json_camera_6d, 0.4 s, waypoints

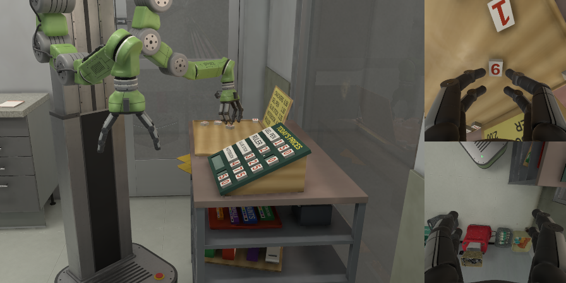R -221 8 1081, -1 95 32, 99 -4 15, 126, tips 18 -74 147, 18 74 147, -18 74 147, -18 -74 147. L 95 -99 1917, 12 97 19, 72 -22 66, 34, tips 18 25 147, 18 -25 146, -18 -25 147, -18 25 146. Base. Camera 565, 1 -95 -32
{"right": {"position": [-0.221, 0.008, 1.081], "rotation": [-0.160, -0.317, 0.935, 0.987, -0.041, 0.155], "gripper": 0.126, "thumb": [0.018, -0.074, 0.147], "index": [0.018, 0.074, 0.147], "middle": [-0.018, 0.074, 0.147], "ring": [-0.018, -0.074, 0.147]}, "left": {"position": [0.095, -0.099, 1.917], "rotation": [-0.684, -0.053, 0.728, 0.719, -0.217, 0.660], "gripper": 0.034, "thumb": [0.018, 0.025, 0.147], "index": [0.018, -0.025, 0.146], "middle": [-0.018, -0.025, 0.147], "ring": [-0.018, 0.025, 0.146]}, "base": [0.000, 0.000, 0.000]}

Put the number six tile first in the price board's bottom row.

{"right": {"position": [-0.221, 0.008, 1.081], "rotation": [-0.160, -0.318, 0.934, 0.987, -0.043, 0.154], "gripper": 0.126, "thumb": [0.018, -0.074, 0.147], "index": [0.018, 0.074, 0.147], "middle": [-0.018, 0.074, 0.147], "ring": [-0.018, -0.074, 0.147]}, "left": {"position": [0.094, -0.086, 1.921], "rotation": [-0.684, -0.052, 0.728, 0.719, -0.217, 0.660], "gripper": 0.034, "thumb": [0.018, 0.024, 0.147], "index": [0.018, -0.023, 0.146], "middle": [-0.018, -0.023, 0.147], "ring": [-0.018, 0.023, 0.146]}, "base": [0.000, 0.000, 0.000]}
